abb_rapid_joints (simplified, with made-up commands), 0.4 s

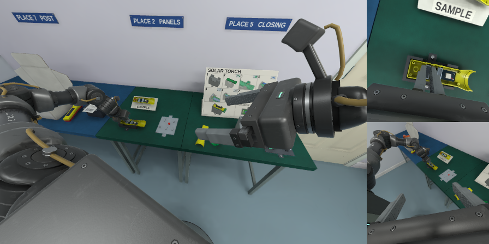R joints 112 17 -61 136 -60 -2 -39, 322 83 1249, 12 81 -57, 99 -12 4, 110. L joints 56 88 -78 96 -46 -14 -65, 433 663 844, 38 15 -91, 37 -93 0, 10. Torso joints 726. Camera 119 43 1424, 60 37 -71, 52 -85 0
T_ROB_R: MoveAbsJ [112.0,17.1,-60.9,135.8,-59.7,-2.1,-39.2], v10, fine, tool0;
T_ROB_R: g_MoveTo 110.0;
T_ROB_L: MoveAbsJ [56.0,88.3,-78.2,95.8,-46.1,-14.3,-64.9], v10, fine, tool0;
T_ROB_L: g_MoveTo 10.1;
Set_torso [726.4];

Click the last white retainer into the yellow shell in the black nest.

T_ROB_R: MoveAbsJ [112.0,17.2,-60.9,135.9,-59.7,-2.1,-39.1], v10, fine, tool0;
T_ROB_L: MoveAbsJ [56.6,88.7,-77.5,96.2,-47.4,-14.1,-64.8], v10, fine, tool0;
T_ROB_L: g_MoveTo 0.0;
